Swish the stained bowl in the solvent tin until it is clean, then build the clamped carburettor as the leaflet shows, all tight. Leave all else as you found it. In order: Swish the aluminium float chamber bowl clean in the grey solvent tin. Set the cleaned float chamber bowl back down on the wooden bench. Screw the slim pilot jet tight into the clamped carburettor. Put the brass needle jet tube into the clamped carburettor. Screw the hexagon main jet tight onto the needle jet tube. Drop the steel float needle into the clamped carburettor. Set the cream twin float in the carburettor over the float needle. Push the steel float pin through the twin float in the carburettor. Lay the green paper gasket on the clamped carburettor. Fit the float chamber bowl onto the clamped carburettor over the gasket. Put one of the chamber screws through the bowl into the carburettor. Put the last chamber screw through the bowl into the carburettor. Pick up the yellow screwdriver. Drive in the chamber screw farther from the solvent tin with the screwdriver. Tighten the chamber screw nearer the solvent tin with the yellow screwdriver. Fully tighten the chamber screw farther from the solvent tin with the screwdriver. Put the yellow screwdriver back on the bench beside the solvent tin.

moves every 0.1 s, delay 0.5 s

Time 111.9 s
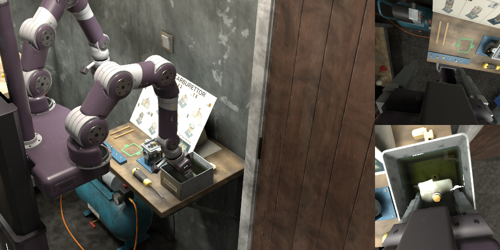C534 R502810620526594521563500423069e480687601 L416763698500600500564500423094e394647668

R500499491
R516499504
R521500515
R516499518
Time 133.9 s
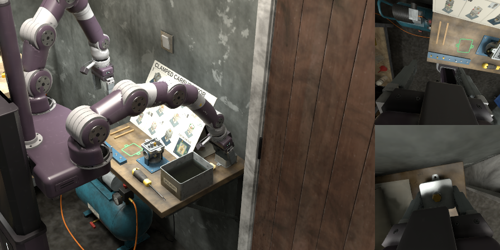C534 R541813656526594522565500424069e487710611 L416763698500600500564500423094e394647668

R498498499
hold
hold
hold
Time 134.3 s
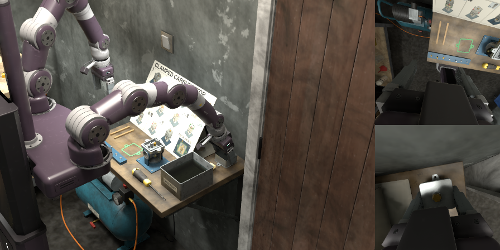C534 R541813656526594522565500424069e488710611 L416763698500600500564500423094e394647668

R500499499
R500501499
hold
R499501499
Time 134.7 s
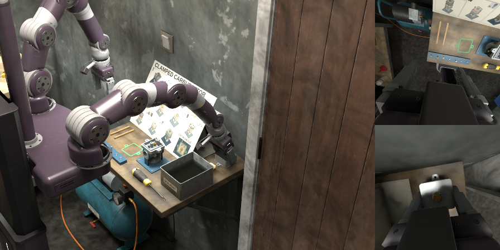C534 R541812656526594522565500424069e487710611 L416763698500600500564500423094e394647668

hold
R499500499
hold
hold
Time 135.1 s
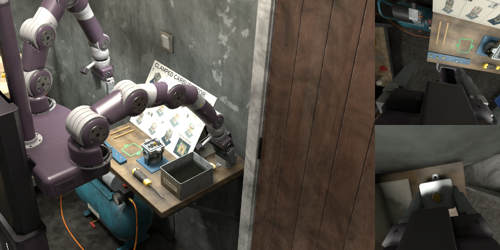C534 R541813656526594522565500424069e488710611 L416763698500600500564500423094e394647668

hold
hold
hold
hold
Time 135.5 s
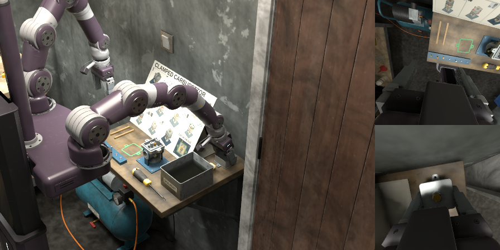C534 R541814656526594522565500424069e488711611 L416763698500600500564500423094e394647668

hold
hold
R500499500500500500511 L496510498500500500475
R500497500 L492523497500500500460
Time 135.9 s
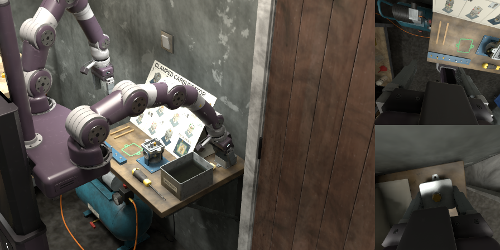C534 R541814656526594522565500424069e487711611 L416763698500600500564500423094e394647668

R500486500 L487536496500500500460
R499473500 L484545495500500500486
R499461499 L483549495
R497454497 L483549495
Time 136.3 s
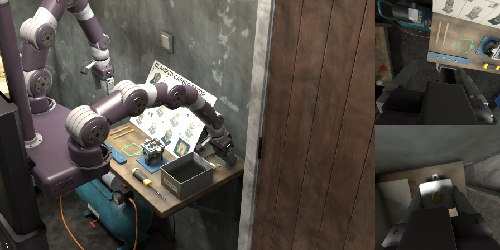C534 R541814656526594522565500424069e488711611 L416763698500600500564500423094e394647668

R491455486498496501500 L483548494
R482463473495491502500 L483546494
R474478460492487502500 L487538495
R469491452491485503500 L490527496
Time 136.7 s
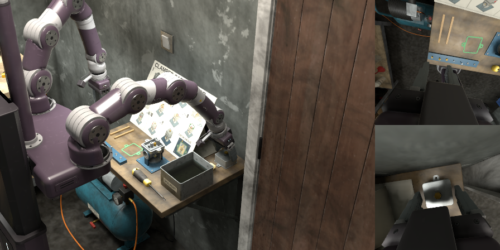C534 R541806656526594522565500424080e487706611 L411780697500600499564500423040e397655676

R467496449491484504500 L495514498
R467494448491483504500 L498504499
R467491448491482504500
R467488449492482505500
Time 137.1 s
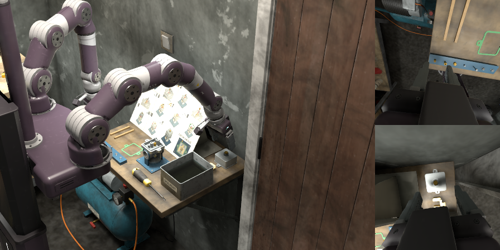C534 R537790649523595520571498429080e485688607 L404800695500600499564500423040e400671687

R467486449492483505500 L500499499
R468484450492483505500
R468481452493483506500
R470480455494484506500
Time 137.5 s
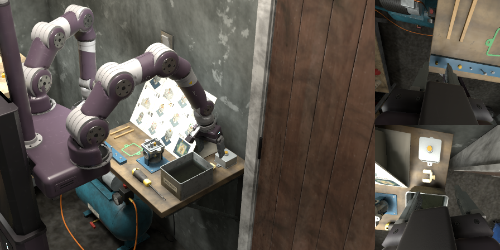C534 R523787629516598513586493449080e482675599 L402805694500600500564500423040e400678691

R475483462494486505500
R482488472495490504500
R490493484
R496497494499498501500
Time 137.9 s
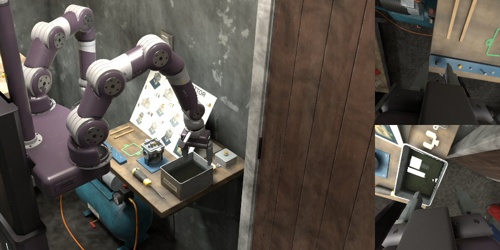C534 R510781608507600506596495472080e477664589 L402805694500600500564500423040e401678691

R499499499
hold
L499500499500500500479
L498507500
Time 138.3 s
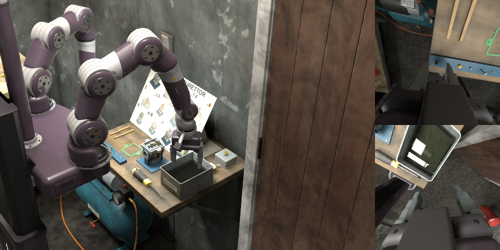C534 R501775595501600501599499489080e472656581 L402805694500600500564500423040e401678691

L498514501501500500489
L498516501
L499513500
L499507499
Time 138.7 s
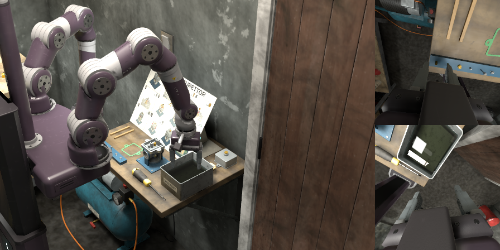C534 R501775594500600500600500490080e471655580 L402805694500600500564500423040e401678691

L499502499
hold
hold
L500499500500500500483
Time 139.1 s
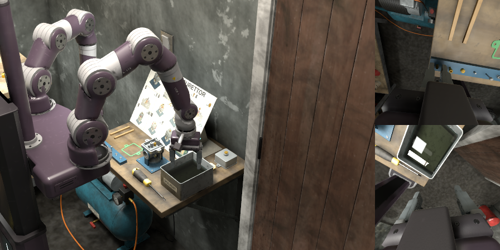C534 R501775594500600500600500490080e471655580 L402811695500600500564500423017e401683693

hold
hold
hold
hold
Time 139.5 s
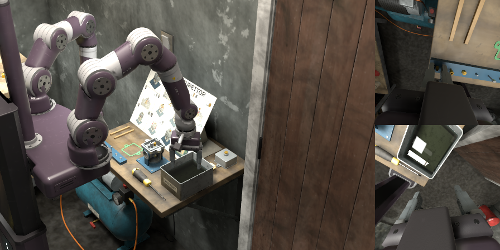C534 R501775594500600500600500490080e471655580 L402812695500600500564501423017e402685693

hold
L500488498500498499500
L502477497500496499500
L508471493500488500500
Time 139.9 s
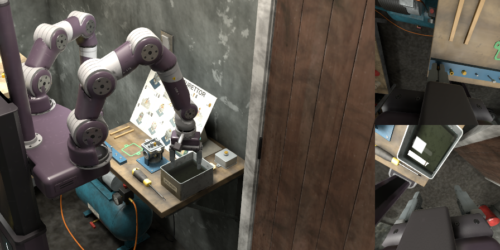C534 R501775594500600500600500490080e471655580 L402812695500600500564500423006e402685693

L515470488500479500500
L522465483499471500500
L525460481499466500500e507465465
L527456480499463500500e503463460
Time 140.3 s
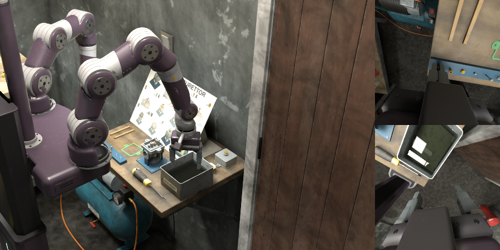C534 R501775594500600500600500490080e471655580 L402809695500600501566500425006e401683693

L527457480500462500500e501466459
L530465476499462500500e504473465
L534475473499463499500
L540486470499462499500
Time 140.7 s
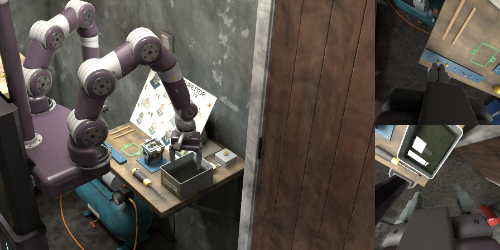C534 R501775594500600500600500490080e471655580 L409796690500600501586500450006e404671684

L543495468499462499500
L544499466499462499500
L544501466499462499500
L543506466499462499500
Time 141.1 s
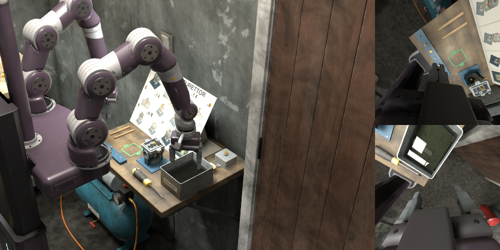C534 R501774594500600500600500490080e471655580 L421780681499600501600501502006e405657668

L542511467499463499500
L540513470499464498500
L536514473499467498500
L528511478499474499500
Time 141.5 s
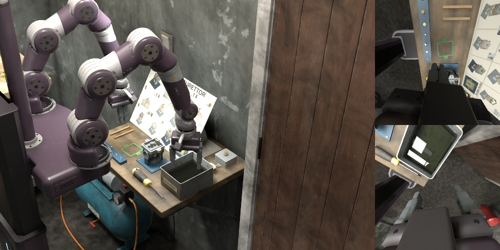C534 R501775594500600500600500490080e471655580 L440777668499600501584500554006e413656656

L520508484499482499500
L510504492500490499500
R498499500
hold
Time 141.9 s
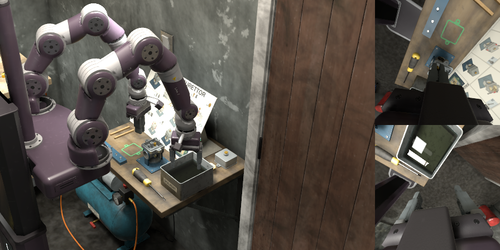C534 R501775594500600500600500490080e471655580 L457782656499600501546500589006e424662648

hold
hold
hold
L498500501
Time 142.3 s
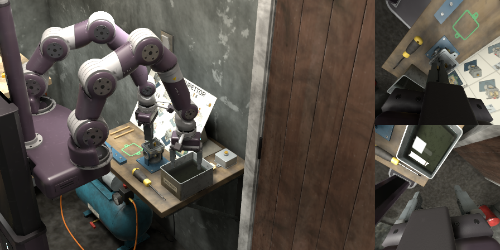C534 R501775594500600500600500490080e471655580 L465785650500600500525500597006e429667644

hold
hold
hold
L498500500
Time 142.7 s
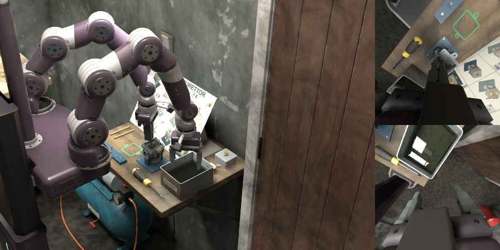C534 R501775594500600500600500490080e471655580 L464785651500600500525500597006e429667644

L498502501
L498504502
L497505503
L497505502
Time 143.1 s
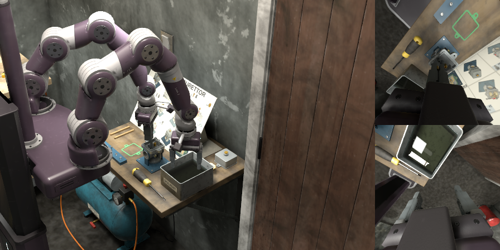C534 R501775594500600500600500490080e471655580 L464785651500600500525500597006e429668644

L498505502
L499504501
L499503500
L499503500
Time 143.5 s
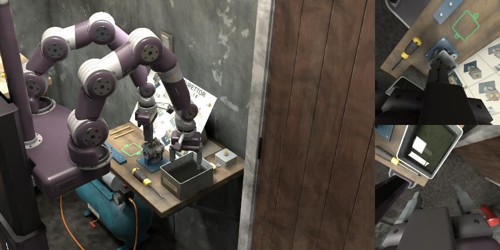C534 R501775594500600500600500490080e471655580 L464786651500600500525500597006e430668644

L499503500
L498502500
L498501500
L499501500
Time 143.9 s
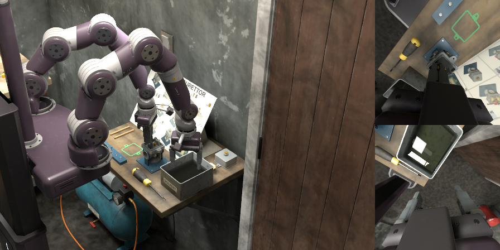C534 R501775594500600500600500490080e471655580 L464789652500600500525500597006e431670645

L499501500
L499501500
hold
hold
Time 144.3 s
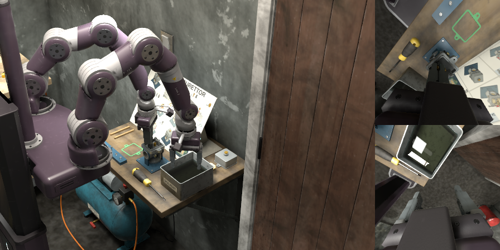C534 R501775594500600500600500490080e471655580 L464790652500600500525500597006e431671645

hold
L499501500500524500500
L499501500500548500500
L499501500500559500500
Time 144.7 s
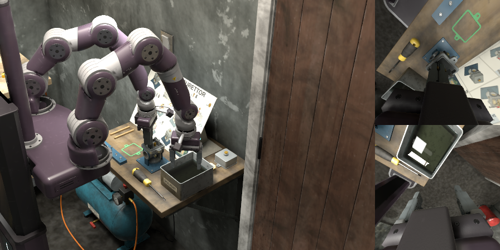C534 R501775594500600500600500490080e471655580 L463791652499600500525500597006e432672645

L499501500500560500500
L499501499500560500500
L499501499500560500500
L499501499500560500500
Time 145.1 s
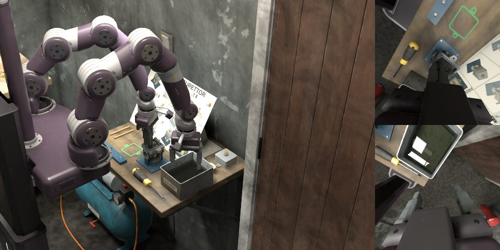C534 R501775594500600500600500490080e471655580 L464791652499600500546500589006e432672645

L498501499500559500500
L498501499500560500500
L498501499500560501500
L498501499500560501500
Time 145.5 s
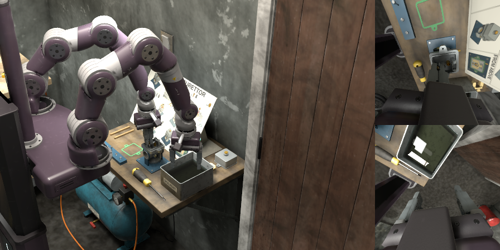C534 R501775594500600500600500490080e471655580 L464791652500600501597500523006e432672645

L498501499500560501500
L497501499500560500500
L497501500500560500500
L497501500501560501500
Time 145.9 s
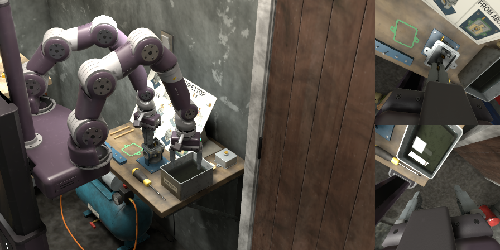C534 R501775594500600500600500490080e471655580 L464791652501600501581500442006e431671645

L497501500501559501500
L497501500501560500500
L497501500500560500500
L497501500501560501500
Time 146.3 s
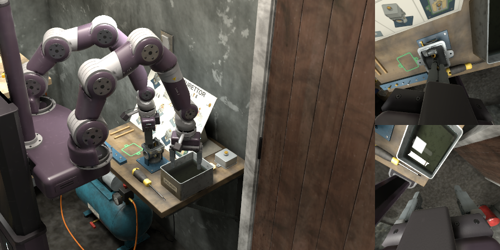C534 R501775594500600500600500490080e471655580 L464791652501600500508500400006e431672645

L498501500501560501500
L498502501501560500500
L498502501500560500500
L498502501501560500500
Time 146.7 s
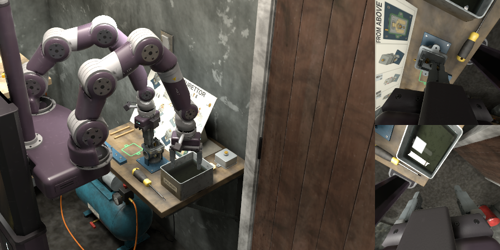C534 R501775594500600500600500490080e471655580 L464791652501600500430501429006e431672645

L498502501501560500500
L498502501501560500500
L499502501500556500500
L499502501500536500500
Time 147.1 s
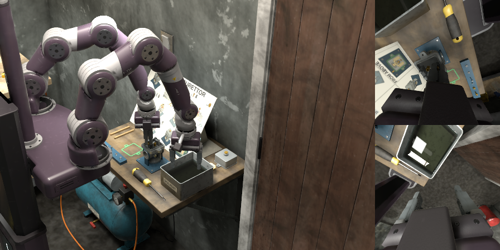C534 R501775594500600500600500490080e471655580 L464791652500600499400500506006e431672645

L499502500500514499500
L499502500501503499500
hold
hold
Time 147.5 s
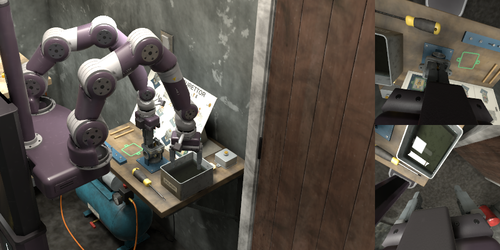C534 R501775594500600500600500490080e471655580 L464791652500600500440500580006e431672645

L499499500
hold
hold
hold
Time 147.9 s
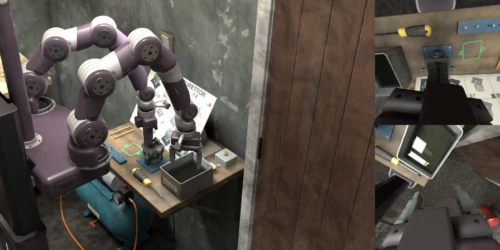C534 R501775594500600500600500490080e471655580 L464791652500600500459500591006e431672645

L499499500500500500510
hold
L499500500500499500500
L499501500500481499500
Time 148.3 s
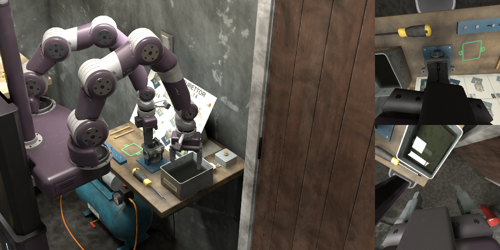C534 R501775594500600500600500490080e471655580 L464791652500600500459500591006e431672645

L498501500500459499500
L498501500499447500500
L499500500499444500500
L499499500500443500500
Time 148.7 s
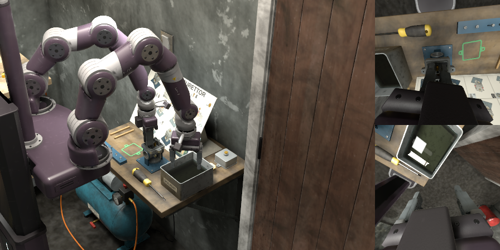C534 R501775594500600500600500490080e471655580 L464790652499600500458500591016e431672645

L499499500500443500500
L498499500500443500500
L498499500500443500500
L499499500500443500500
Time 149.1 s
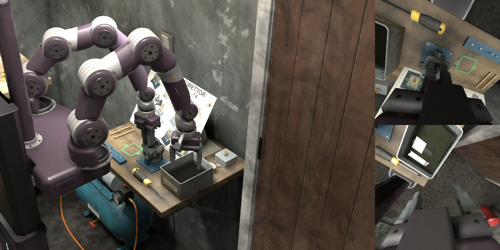C534 R501775594500600500600500490080e471655580 L464791652500600499415500553016e431672645

L499499500499443500500
L499499500499443500500
L499499500500442500500
L499499500500443500500
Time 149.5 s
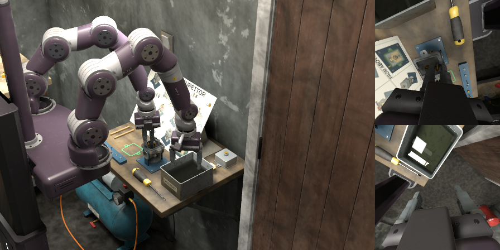C534 R501775594500600500600500490080e471655580 L464791652500600500404500473016e431672645

L498500500500443499500
L498499500500443499500
L499499500499443500500
L499499500499443500500
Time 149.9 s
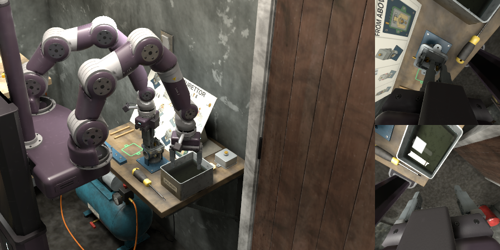C534 R501775594500600500600500490080e471655580 L464791652500600500455500411016e431672645

L499499500500443500500
L499499500500444500500
L499499500500443499500
L499499500500442499500
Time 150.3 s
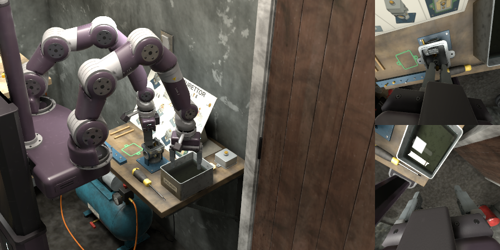C534 R501775594500600500600500490080e471655580 L463791652500600501535501406016e431672645

L499499500499443499500
L499499500499442500500
L498499500499443500500
L498499500500443500500
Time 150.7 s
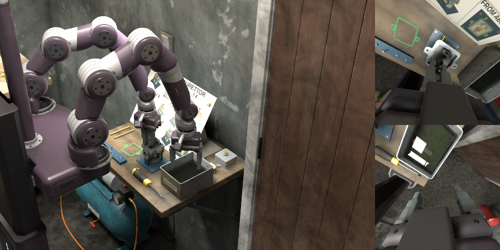C534 R501775594500600500600500490080e471655580 L464791652499600500593501463016e431672645

L499499500500443500500
L499499500500443500500
L499499500500444499500
L499499500500462499500
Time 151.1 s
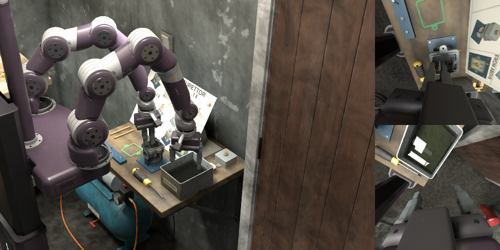C534 R501775594500600500600500490080e471655580 L464791652499600500590501544016e431672645

L498500500500484500500
L498500500
L499499500500500500500
L499499500500500500484
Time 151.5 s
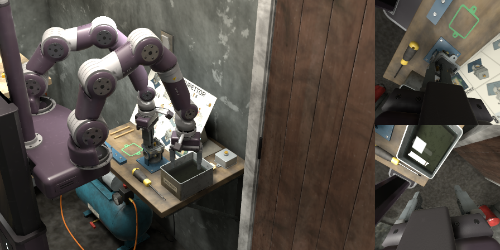C534 R501775594500600500600500490080e471655580 L464791652499600500529500596016e431672645

hold
hold
hold
L498499500500502500500
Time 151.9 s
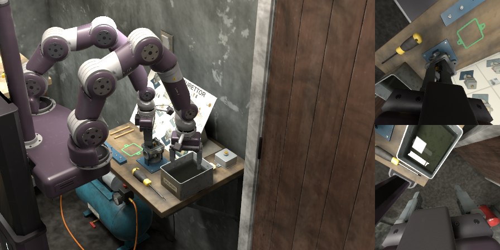C534 R501775594500600500600500490080e471655580 L464791652500600500504500600016e431672645

L498499500500520500500
L498499500500544500500
L498499500500558500500
L498499500500560500500
